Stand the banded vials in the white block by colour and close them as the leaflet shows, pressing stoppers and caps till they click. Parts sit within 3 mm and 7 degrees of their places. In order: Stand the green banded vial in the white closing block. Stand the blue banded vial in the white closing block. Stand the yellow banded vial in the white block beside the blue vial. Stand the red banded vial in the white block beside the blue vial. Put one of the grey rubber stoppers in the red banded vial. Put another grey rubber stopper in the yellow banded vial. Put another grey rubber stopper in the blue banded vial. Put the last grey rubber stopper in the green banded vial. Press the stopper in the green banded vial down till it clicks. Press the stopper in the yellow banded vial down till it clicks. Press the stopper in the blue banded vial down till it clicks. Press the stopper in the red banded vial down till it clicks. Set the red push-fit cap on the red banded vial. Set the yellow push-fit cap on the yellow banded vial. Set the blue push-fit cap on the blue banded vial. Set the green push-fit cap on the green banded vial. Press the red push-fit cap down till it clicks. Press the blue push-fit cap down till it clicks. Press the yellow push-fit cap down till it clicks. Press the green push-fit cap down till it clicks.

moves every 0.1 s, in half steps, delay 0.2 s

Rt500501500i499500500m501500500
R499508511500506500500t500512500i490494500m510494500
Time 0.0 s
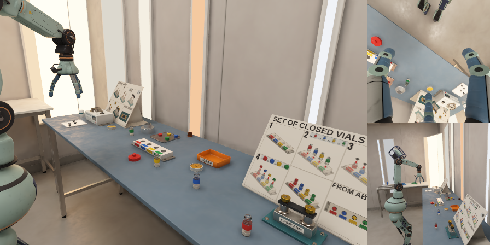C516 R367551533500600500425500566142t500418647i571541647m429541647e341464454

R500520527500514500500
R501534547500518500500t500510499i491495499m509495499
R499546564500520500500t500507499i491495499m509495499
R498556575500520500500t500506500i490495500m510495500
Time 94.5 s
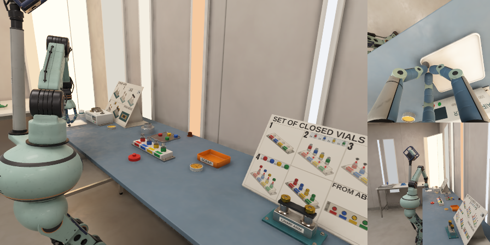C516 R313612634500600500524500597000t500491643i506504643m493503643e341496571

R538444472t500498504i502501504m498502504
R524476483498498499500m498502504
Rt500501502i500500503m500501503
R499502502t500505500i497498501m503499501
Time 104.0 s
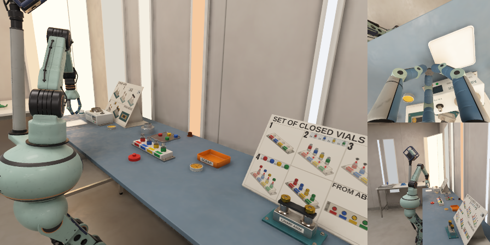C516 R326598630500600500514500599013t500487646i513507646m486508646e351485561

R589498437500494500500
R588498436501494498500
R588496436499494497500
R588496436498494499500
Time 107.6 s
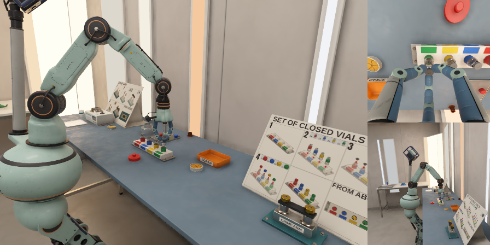C516 R479602522500600501477499597013t500487646i513507646m487508646e413483516

hold
hold
R497508496
R496516494
R497514496
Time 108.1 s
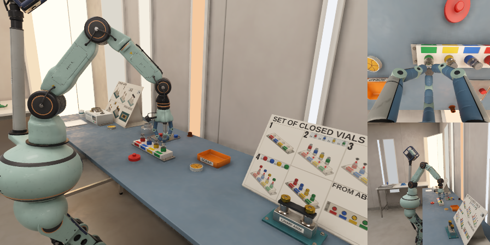C516 R478603521500600500477500597013t500487646i513507646m487508646e413484516

R500510500
R500510500
R500510500
hold
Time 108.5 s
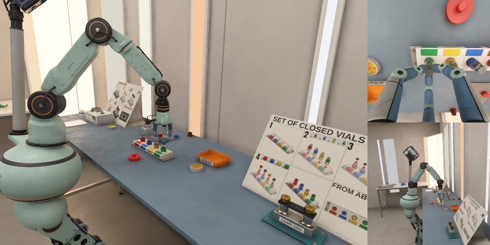C516 R478605521500600501477500597013t500487646i513507646m487508646e414485516

hold
hold
R500504500t500504498i493497497m506497497
R500506500t500501500i499500500m501500500
Rt500498500i502501500m498501500
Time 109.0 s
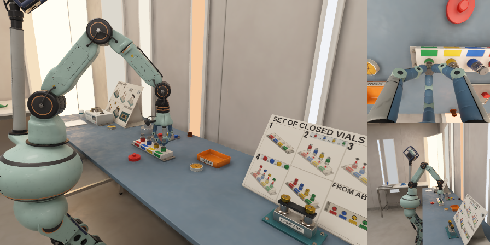C516 R478606521500600501477500597014t500487646i513508646m486508646e415485516

R500500500t500496500i504502500m497502500
R500490500t500493500i505503500m495503500
R500478500t500494500
R500472500i502501500m498501500
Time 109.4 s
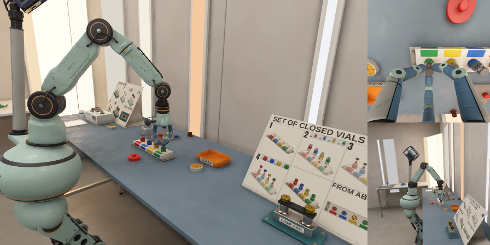C516 R478606521500600501477500597019t500484646i516509646m484509646e415485516

R500472500
R500478500
R500486500
hold
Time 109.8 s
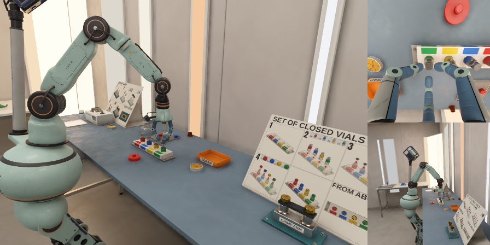C516 R478600521500600501477500597027t500479646i519511646m481511646e412482515

hold
hold
Rt500504500i496498500m504498500
R500502500
R500504500t500504500i496498500m504498500
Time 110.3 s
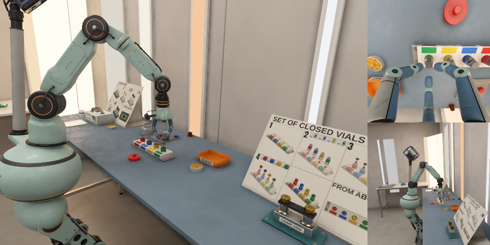C516 R478599521500600501477500597026t500479646i518510646m482511646e411482515

R500504500t500504500i496498500m504497500
Rt500504500i496498500m504497500
R500504500t500504500i496498500m504497500
Rt500504500i496497500m504498500
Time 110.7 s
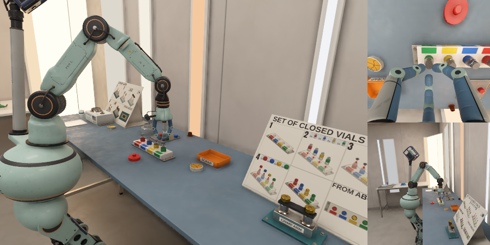C516 R478600521500600501477500597015t500485646i513508647m487508647e412482515

R500504500t500504500i496497500m504498500
Rt500504500i496497500m504498500
R499504502t500504500i495498500m505497500
R499508502t500504500i495498500m505497500
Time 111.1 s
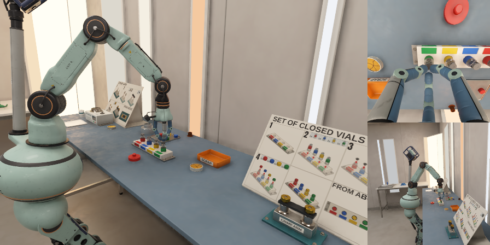C516 R478601521500600501477500597004t500490646i509505647m491505647e412483515

R500514500t500504500i496498500m504497500
R500520500t500502499i496498498m504498498
R500522500t500505498i493496496m507496496
R500524500
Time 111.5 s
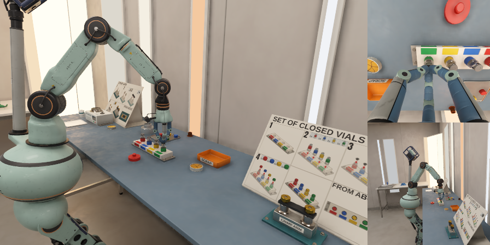C516 R478603521500600501477499597000t500492647i507503648m493504648e413484516

R501530498
R499528497t500509496i489495495m510495495
Rt500512494i486493492m514493492
hold
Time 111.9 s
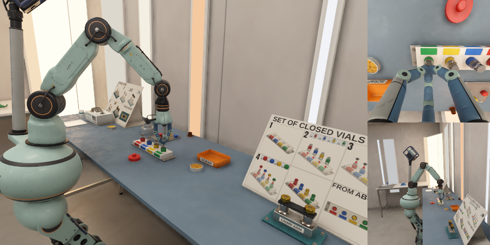C516 R478604521501600501477499597000t500492647i506502646m494503646e414484516

hold
R498508499
R497490501
R492476507
R482468518
R467480535
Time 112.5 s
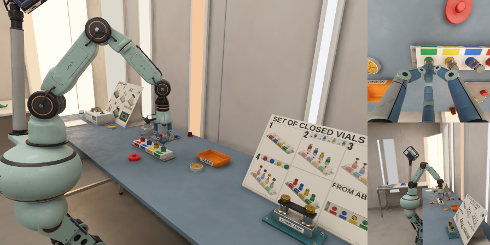C516 R478603521500600501477499597000t500493647i506503647m494503647e412483516

R459494547
R463506544
R472514529
R486518515
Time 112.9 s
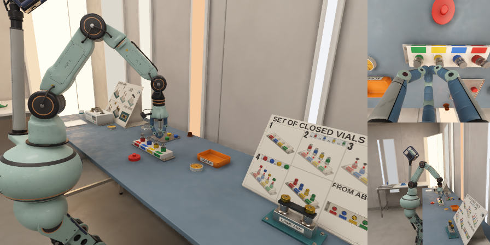C516 R471599529500600500477500597000t500493647i506503647m494503647e406479519

R496518504t500505498i493497497m507496497
R500520500t500504498i495497498m505497498
R500522500i495497497m505497497
R500522500
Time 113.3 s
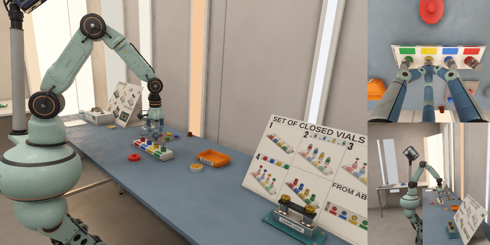C516 R468603532500600500477500597000t500492647i506503647m494503647e407480520

R499528497t500508495i490495494m509495494
R499528497499500502500t500510495i489495494m511495494
Rt500510495i488494494m511494494
Rt500511495i487494494m513493494
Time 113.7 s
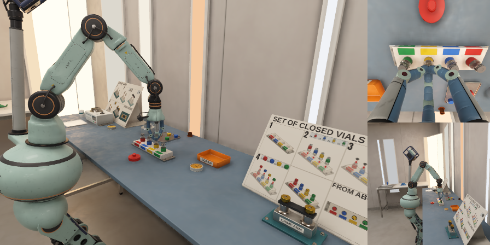C516 R468604532501600501477499597000t500492647i506502645m494502646e408481520

Rt500512494i486493493m514493493
hold
R500520500
R500504500
R497486501
R489474508
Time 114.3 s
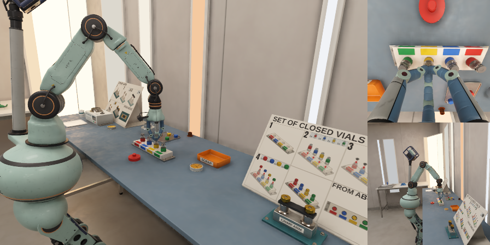C516 R468604532500600501477500597000t500492647i505502646m494502646e408481520

R479470521
R466482537
R458496544
R462510539
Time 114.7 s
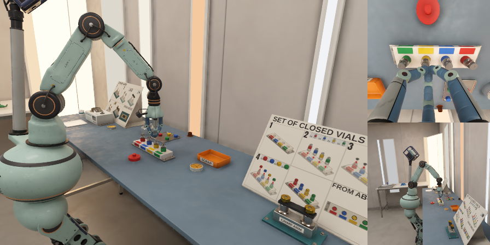C516 R465599535500600500477500597000t500492647i505502647m494502647e402478521

R474516525
R487518512t500511494i487493492m513493492
R496518503t500505498i495498497m505498497
R500520500t500504498
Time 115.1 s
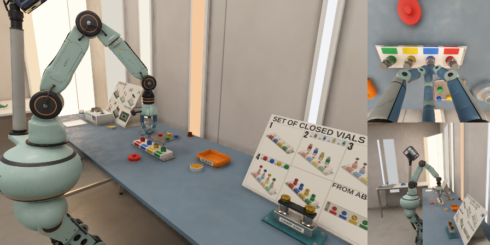C516 R458601543500600500477500597000t500492647i506502647m494502647e400477523

R500522500
R500522500m505497497
R500526500
R501526498t500509495i490495495m510495495
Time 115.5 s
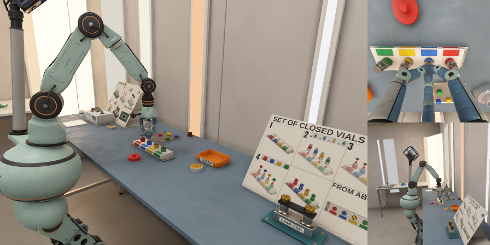C516 R457604543500600501477500597000t500491647i506502646m494502646e402478524

Rt500512494i486493493m514493493
hold
Rt500512494i486494493
hold
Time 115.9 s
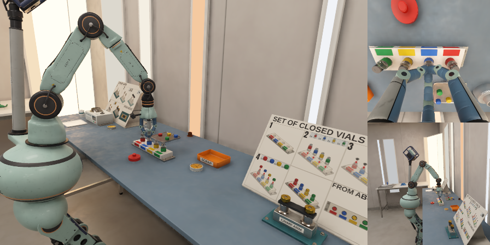C516 R458604543501600501477499597000t500492647i506501645m495502645e402478524

R499516497i486494493
R499498497
R495482502
R489470513
R475472528
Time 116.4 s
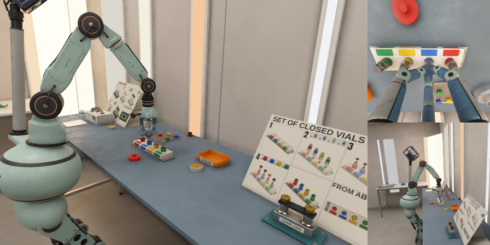C516 R457603543500600500477500597000t500492647i506502647m494502647e401477523

R461488543m514493491
R457502546
R466512537
R479516521
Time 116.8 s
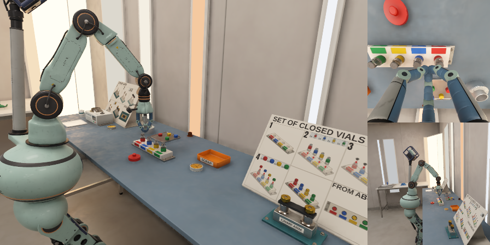C516 R450599551500600500477500597000t500492647i506502647m494502647e395475525

R491518509t500506498i493497497m506497497
R499518502500500500500t500505498i495498498m505498498
R500520500i495498497m505498497
R500522500t500505497
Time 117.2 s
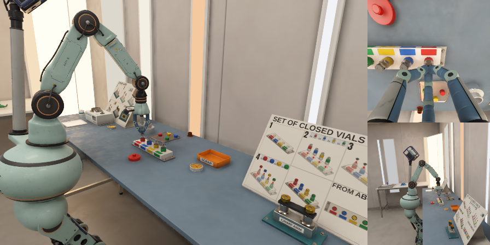C516 R447603554500600500477500597000t500491648i506502647m494503647e396476527

R498526499
R499526497t500507496i493497496m507497496
R499526497t500511495i488495494m512494494
Rt500512494i486493493m513493493
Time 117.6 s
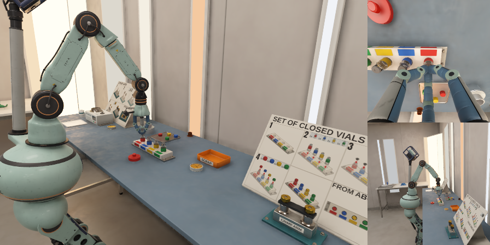C516 R447604554501600501477500597000t500492647i506502645m494502645e397476528

Rm513493493
Ri486493493m514493493
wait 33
R499516497i487494493m512494493
R500506500499498502500t500503497i496499497m504499497
R501484503499492502500t500490499i509507500m491506500
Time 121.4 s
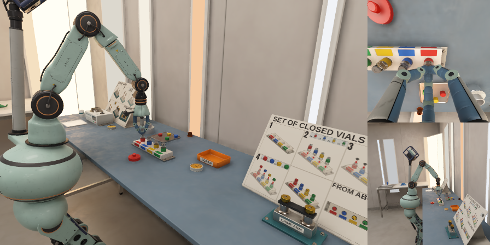C516 R447604554501600501477500597000t500492647i505502646m495502646e397477527

R506462510499484502500t500484500i516511501m484510501
R522460540500480500500
R539478573500480500500
R550494592500480500500t500497500
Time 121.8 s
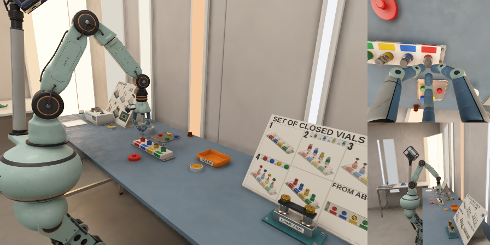C516 R449598558500600500467500594026t500478647i518510646m483510646e395476527

R552502597500480500500
R551508595500482500500
R548514591501482498500
R545528580501480498500
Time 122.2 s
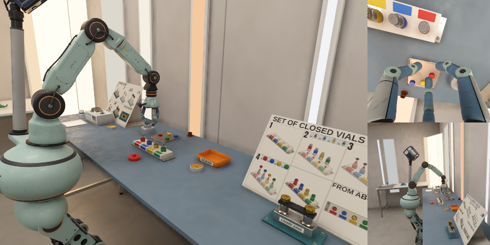C516 R460598578500600499454500589034t500475647i522513647m478512647e404485538

R534542562503480499500
R519546534503480499500
R505542512501482498500
R501528503501490498500
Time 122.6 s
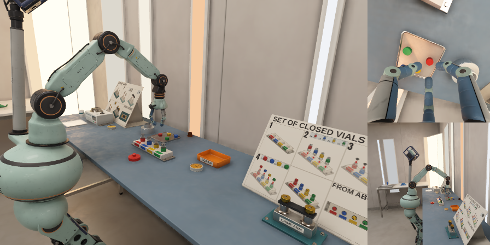C516 R468605592500600500441500580034t500475647i522513647m478512647e411496547

R500512500
hold
R499502497
hold
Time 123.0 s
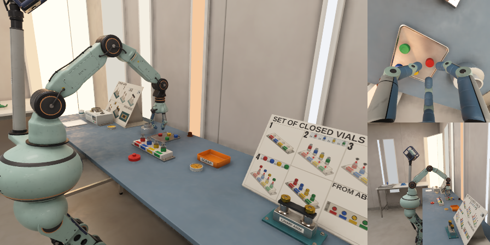C516 R468609593501600500437500578034t500475647i522513647m478512647e412497548

hold
hold
R498514504
R498528508
R499534506
